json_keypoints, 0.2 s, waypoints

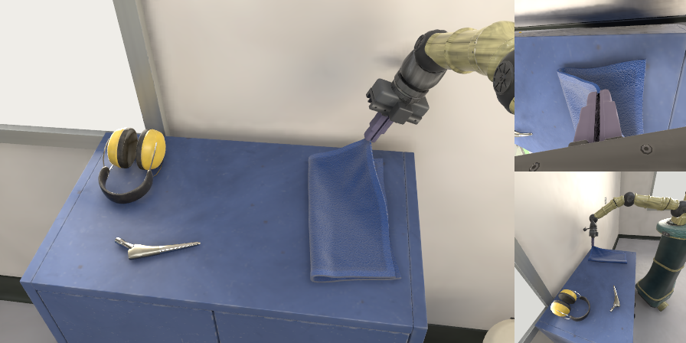R 686 -292 96, 29 32 -90, -50 -75 -43, 2. Camera 110 374 811, 61 -39 -69, -58 -81 -5
{"arm": {"points": [651.3, -330.1, 204.1, 691.7, -283.5, 100.6, 680.5, -300.4, 91.1]}}

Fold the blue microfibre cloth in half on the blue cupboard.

{"arm": {"points": [645.1, -342.7, 189.2, 686.6, -297.2, 85.8, 676.0, -311.8, 77.1]}}
